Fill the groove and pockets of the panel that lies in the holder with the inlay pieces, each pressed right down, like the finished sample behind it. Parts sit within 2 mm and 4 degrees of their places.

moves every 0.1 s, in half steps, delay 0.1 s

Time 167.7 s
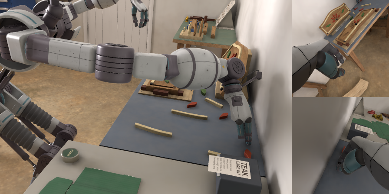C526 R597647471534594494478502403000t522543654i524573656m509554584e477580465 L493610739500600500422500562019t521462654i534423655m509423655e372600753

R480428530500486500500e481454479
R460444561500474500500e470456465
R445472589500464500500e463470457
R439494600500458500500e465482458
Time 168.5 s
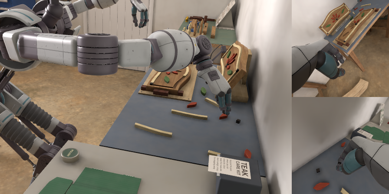C526 R578633502534594508522501403000t522543654i524573656m509554585e466569452 L493610739500600500422500562019t521462654i534423655m509423655e372600752

R438502604502444501500m500500499e476494475
R438502604503444503500i501493498e479500478
R439500605503442503500e483500483
R439502605502444501500e489500488
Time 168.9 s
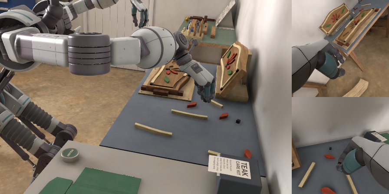C526 R564633525527594521560500420000t522543654i524572656m509554584e461568447 L492609739500600500422500562019t521462654i534423655m509423655e372600753

R441500607503446500500e497502497
R441500607504450501500e502502501
R439504605503454503500e511504512
R443506601502460501500e517502517
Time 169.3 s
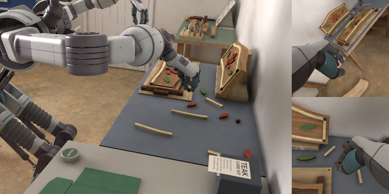C526 R550633548517594530586501449000t522543654i524572656m509554584e460568447 L492609739500600500422500562019t521462654i534423655m509423655e372600753

R450510589502468501500e520502519
R468516561502478501500
R485520531502488501500
R494514511
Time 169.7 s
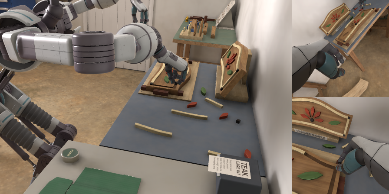C526 R539635567509594533596501471000t522543654i524572656m509554584e464568451 L492610739500600500422500562019t521462654i534423655m509423655e372600753

R497506503t502505498i501494498
Rm500500501
hold
Rt501506499i501495499
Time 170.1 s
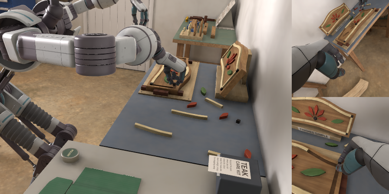C526 R538637568508594533596502472000t522543653i524572655m509554584e465569451 L492609738500600500422500562019t521462654i534423655m509423655e372600753

hold
R500502500
R500506500
R500512500500502500500
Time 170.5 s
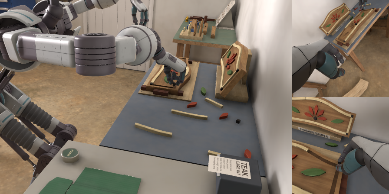C526 R538637568508594534596502472000t522543654i524573656m509554585e465569451 L492609739500600500422500562019t521462654i534423655m509423655e372600753

R500512500
R500510500
hold
R500502500
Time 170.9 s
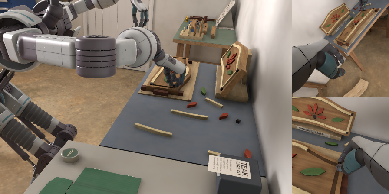C526 R538640568508594534596502472000t522543654i524573656m509554585e465571451 L493610739500600500422500562019t521462654i534423655m509423655e372600753

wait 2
Rt500503499i500497499
Rt500501500i500499500
Rt500499500i500501500
Rt500499500i500501500
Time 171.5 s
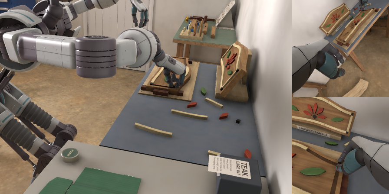C526 R538640568508594534596502472001t522543654i524573656m509554585e465571451 L493609739500600500422500562019t521462654i534423655m509423655e372600753

Rt500499500i500501500
Rt500499500i500501500
Rt500495500i499505500
Ri500505499m500500504
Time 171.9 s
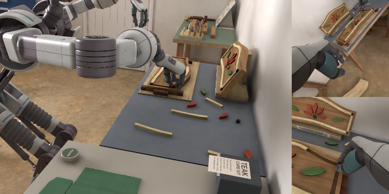C526 R538640568508594534596502472003t522541654i524574656m509554585e465571451 L492609739500600500422500562019t521462654i534423655m509423655e372600753

Rt500497499i500503499m500501504
Rt500500499i500501499m500501504
Rt499501500m500500503
Rm500500503
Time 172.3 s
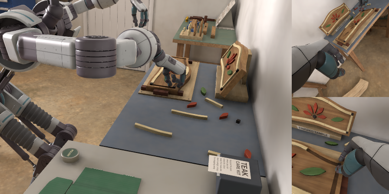C526 R538640568508594534596502472009t522537653i524578655m509555588e465571451 L492609739500600500422500562019t521462654i534423655m509423655e372600753

R503500500i500499500
R507500498m500500502
R510500498
R508500499m500499502
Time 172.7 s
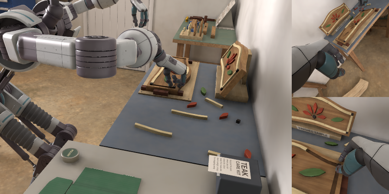C526 R539640568508594533596502472008t521538654i524578655m509555592e465571451 L492609739500600500422500562019t521462654i534423655m509423655e372600753

R506500499
hold
R497492500e497490497
R493478502t500501499e496480499
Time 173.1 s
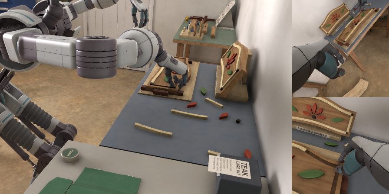C526 R540640568508594533596502472008t521538654i524577655m509554593e466571451 L492610739500600500422500562019t521462654i534423655m509423655e372600753

R481476505e494486495
R460488508e494492495
R458506507e495502493
R479516503e498504496
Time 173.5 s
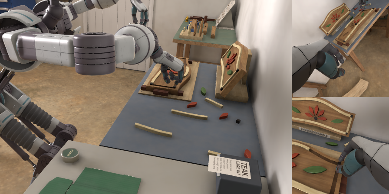C526 R534636569508594534596502472007t521539653i524577655m509554593e465569451 L492609739500600500422500562019t521462654i534423655m509423655e372601753

R496520502
hold
hold
Ri499501500
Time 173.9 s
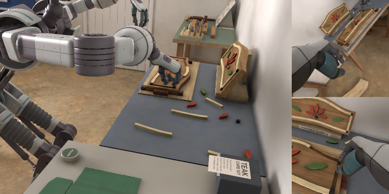C526 R533638569509594533596501472006t521539653i524577655m509554593e465569451 L492610739500600500422500562019t521462654i534423655m509423655e372600753

hold
R500490500
R500466500i500501501
R500458500
R500476500
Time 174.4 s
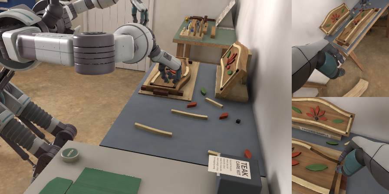C526 R533634569508594534596502472007t521539653i523578655m509554593e464568451 L493610739500600500422500562019t521462654i534423655m509423655e372600753

hold
Ri500500499
R500500500
Rt500498501i500503501
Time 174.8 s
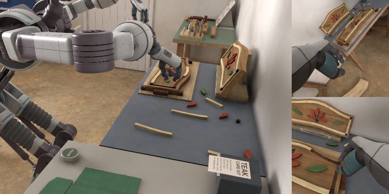C526 R533632569508594534596502472007t521539653i524578655m509554593e464567450 L493610739500600500422500562019t521462654i534423655m509423655e372600753

Rt500487503i500515503m499501511
Rt499469503i504533503m498518541
Rt500460501i506540500m499545557
Rt500460496i506537495m501570547
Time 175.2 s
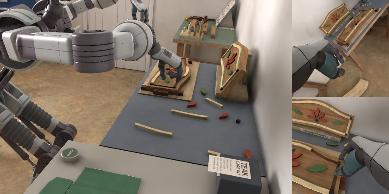C526 R533632569508594534596502472040t521519656i525601658m507559620e464567450 L492609739500600500422500562019t521462654i534423655m509423655e372600753

Ri507522496m502560522
Rm502535504
Rm501513500
Rm500505500
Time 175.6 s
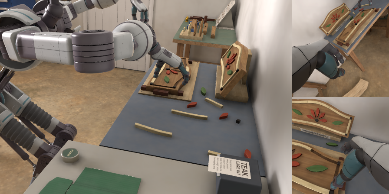C526 R533632569508594534596502472119t521487652i533629653m509627655e464567450 L492609739500600500422500562019t521462654i534423655m509423655e372600753

hold
R501500498t500507501i500494501m500498499
R503500490498496499500t500511501i500491501m500494499
R507500479497488500500t500513501i500489501m500491500e481494482
R512500460496478502500t500512500i500489500m500490500e467496468
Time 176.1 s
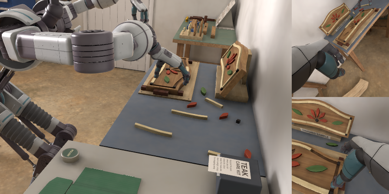C526 R533632568508594533596501473113t521493653i533624654m509627654e463567450 L493610739500600500422500562019t521462654i534423655m509423655e372600753

R516500449493468502500t500511500i500489500m500489500e457502457
R520500441492460501500t500511500i500489500m500489500e455500458
R519502443490456500500t500511500i500489500m500489500
R518498447491454498500t500512500i500489500m500489500
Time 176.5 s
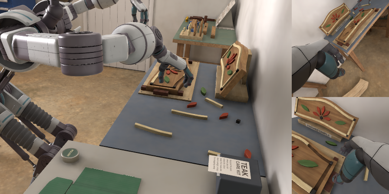C526 R536633558500596529600501495085t521507653i533610655m509614654e455566442 L492609739500600500422500562019t521462654i534423655m509423655e372600752

R515500450490454500500t500512500i500489500m500489500
R515498450491456498500t500510500i500489500m500489500
R514500452491456498500t500509500i500489500m500489500e478506482
R514500452493456496500t500508500i500489500m500489500e483508486
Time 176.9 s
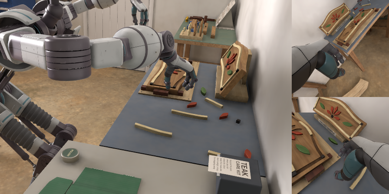C526 R539633547494598520596500528058t521521653i533597655m509601654e449568436 L492610739500600500422500562019t521462654i534423655m509423655e372600752

R514500455491454495500t500508500i500489500m500488500e487516487
R512500453492454494500t500508500i500495500m500488500e492520488
R512502453492454494500t500508500i500495500m500490500e494520492
R514502452492456494500t500502500i500496500m500496500
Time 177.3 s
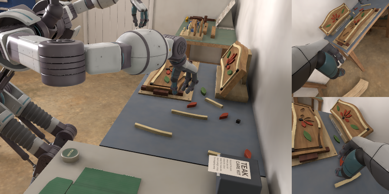C526 R542633536493599511581500559035t521530653i533584655m509586654e446571433 L492609739500600500422500562019t521462654i534423655m509423655e372600753

R513502449494456492500t500503500m500497500
R513506446494454492500t501500500i500499500
R516508443496456492500t501504499i500499499m500497499
R514518445496460492500t500502500i501500500m500499500
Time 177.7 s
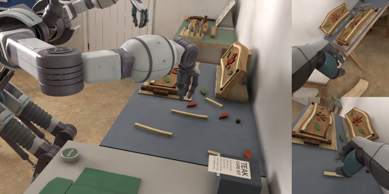C526 R545634524497600503557499582026t521534653i533580655m509581654e445577432 L492610739500600500422500562019t521462654i534423655m509423655e372599752

R511526452497466495500t500502500i500498500m500499500e503520500
R507524472497480497500t500502500i500498500m500499500
R503520490498492499500t500499500i499500500m500501500
Rt500499500i500501500
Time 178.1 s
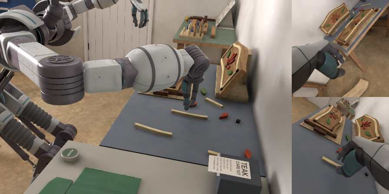C526 R548639514501600501536499593022t522536653i533579654m509579654e445582432 L492610738500600500422500562019t521462654i534423655m509423655e372601752

hold
R500500500
hold
R500504503
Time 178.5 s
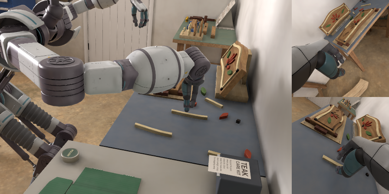C526 R548640514501600501535499594024t522536653i533580654m509581654e446582432 L492609739500600500422500562019t521462654i534423655m509423655e372600753

R497516516
R496528527497500500500t500501500i500498500m500498500
R497536523i500499500m500499500
R498536512t500505499i500498499m500498499
